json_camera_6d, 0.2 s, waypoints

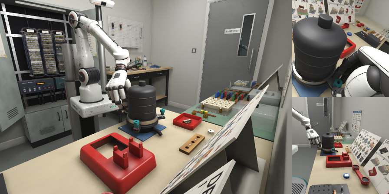R -97 48 789, 23 95 21, -29 27 -92, 19, tips 22 46 177, 34 86 179, 9 86 179, -14 57 94, -30 55 84. Base. Camera 361, 1 -96 -29
{"arm": {"position": [-0.097, 0.048, 0.789], "rotation": [0.928, -0.152, -0.340, -0.291, 0.274, -0.916], "gripper": 0.019, "thumb": [0.022, 0.046, 0.177], "index": [0.034, 0.086, 0.179], "middle": [0.009, 0.086, 0.179], "ring": [-0.014, 0.057, 0.094], "little": [-0.030, 0.055, 0.084]}, "base": [0.000, 0.000, 0.000]}

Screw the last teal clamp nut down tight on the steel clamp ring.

{"arm": {"position": [-0.098, 0.048, 0.789], "rotation": [0.912, -0.138, -0.386, -0.341, 0.269, -0.901], "gripper": 0.004, "thumb": [0.022, 0.053, 0.175], "index": [0.033, 0.082, 0.177], "middle": [0.009, 0.084, 0.177], "ring": [-0.014, 0.057, 0.093], "little": [-0.030, 0.056, 0.084]}, "base": [0.000, 0.000, 0.000]}
